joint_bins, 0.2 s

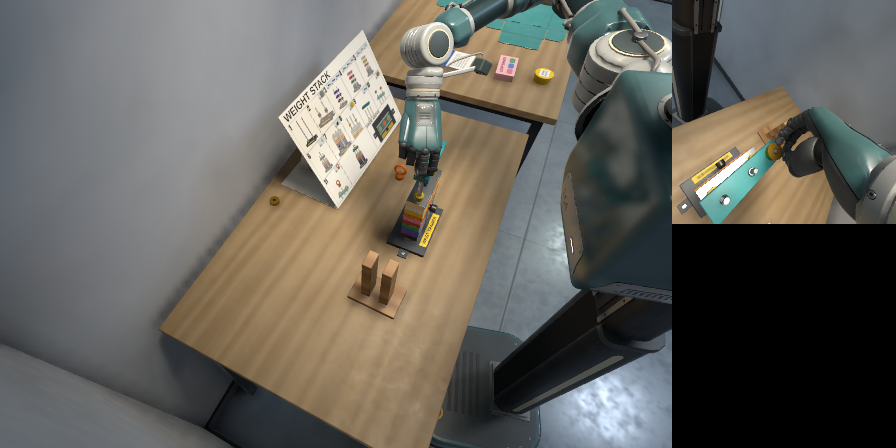R joints 82 87 -92 134 115 -62 -63, 302 -186 282, 1 1 -100, -16 99 1, 0, tips 7 45 119, 23 58 124, 6 53 121, -10 43 56, -22 41 51. Torso joints 765. Base. Camera 338 370 868, 15 -55 -82, -98 -21 -4

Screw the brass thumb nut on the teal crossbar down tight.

126 134 128 132 122 137 141 0 127 129 128 127 128 129 128 126 127 128 128 128 128 128 128 128 128 128 128
